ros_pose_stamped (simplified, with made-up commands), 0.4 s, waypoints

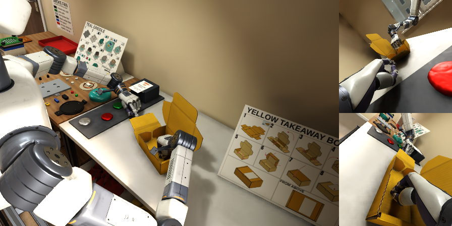R 514 -21 817, 2 11 -99, 17 98 11, 0, tips 14 46 123, 21 51 126, 4 50 125, -12 51 122, -27 53 109. L 546 287 808, 6 -50 -86, -11 86 -50, 0, tips 33 -78 94, 29 -110 121, 6 -40 64, -10 -38 59, -22 -38 54. Base. Camera 72 -609 1575, 50 64 -59, 81 -58 6
right_pose: {position: {x: 0.5136, y: -0.0205, z: 0.8167}, orientation: {x: 0.087, y: 0.995, z: 0.056, w: 0.007}}
right_gripper: {position: 0.0000}
right_thumb: {thumb_x: 0.0138, thumb_y: 0.0459, thumb_z: 0.1226}
right_index: {index_x: 0.0215, index_y: 0.0510, index_z: 0.1258}
right_middle: {middle_x: 0.0042, middle_y: 0.0501, middle_z: 0.1249}
right_ring: {ring_x: -0.0122, ring_y: 0.0509, ring_z: 0.1218}
right_little: {little_x: -0.0273, little_y: 0.0531, little_z: 0.1093}
left_pose: {position: {x: 0.5459, y: 0.2866, z: 0.8083}, orientation: {x: -0.061, y: 0.964, z: -0.260, w: 0.017}}
left_gripper: {position: 0.0000}
left_thumb: {thumb_x: 0.0328, thumb_y: -0.0784, thumb_z: 0.0943}
left_index: {index_x: 0.0290, index_y: -0.1099, index_z: 0.1212}
left_middle: {middle_x: 0.0056, middle_y: -0.0403, middle_z: 0.0636}
left_ring: {ring_x: -0.0096, ring_y: -0.0380, ring_z: 0.0587}
left_little: {little_x: -0.0220, little_y: -0.0378, little_z: 0.0543}
base: {forward: 0.0000, left: 0.0000, turn_left: 0.000}

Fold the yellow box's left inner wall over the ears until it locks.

right_pose: {position: {x: 0.5136, y: -0.0229, z: 0.8093}, orientation: {x: 0.087, y: 0.995, z: 0.050, w: 0.004}}
right_thumb: {thumb_x: 0.0177, thumb_y: 0.0622, thumb_z: 0.1154}
right_index: {index_x: 0.0203, index_y: 0.0385, index_z: 0.1206}
right_middle: {middle_x: 0.0046, middle_y: 0.0446, middle_z: 0.1223}
right_little: {little_x: -0.0274, little_y: 0.0531, little_z: 0.1093}
left_pose: {position: {x: 0.5559, y: 0.2475, z: 0.8343}, orientation: {x: -0.049, y: 0.950, z: -0.309, w: 0.016}}
left_thumb: {thumb_x: 0.0321, thumb_y: -0.0785, thumb_z: 0.0946}
left_index: {index_x: 0.0292, index_y: -0.1110, index_z: 0.1211}
left_middle: {middle_x: 0.0056, middle_y: -0.0392, middle_z: 0.0625}
left_ring: {ring_x: -0.0096, ring_y: -0.0381, ring_z: 0.0587}
left_little: {little_x: -0.0217, little_y: -0.0369, little_z: 0.0549}
base: {forward: 0.0001, left: -0.0006, turn_left: 0.000}
